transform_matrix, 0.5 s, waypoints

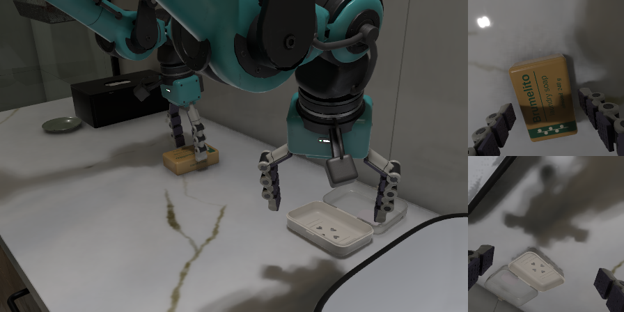R 596 -183 130, 25 18 -95, -58 81 0, 116. L 697 273 44, 9 0 -100, 8 100 0, 80. Camera 198 -495 432, 57 71 -41, 77 -64 -3
right matrix: -0.774 -0.581 0.252 0.596 -0.553 0.814 0.179 -0.183 -0.309 -0.001 -0.951 0.130; gripper: 0.116
left matrix: -0.993 0.078 0.090 0.697 0.078 0.997 -0.004 0.273 -0.090 0.003 -0.996 0.044; gripper: 0.080

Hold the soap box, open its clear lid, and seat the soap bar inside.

right matrix: -0.774 -0.581 0.252 0.596 -0.553 0.814 0.179 -0.183 -0.309 -0.001 -0.951 0.131
left matrix: -0.992 0.086 0.090 0.697 0.086 0.996 -0.005 0.273 -0.090 0.003 -0.996 0.040; gripper: 0.072
